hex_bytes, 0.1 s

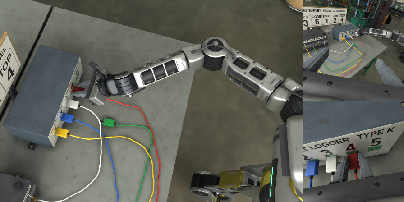R -125 1048 501, -73 66 17, 23 0 97, 24. L 179 735 -94, -45 32 83, 88 -1 48, 110. Camera 1108, 10 91 41, 99 -11 0

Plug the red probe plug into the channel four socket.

80E801810800800800FFF800800800800800800000
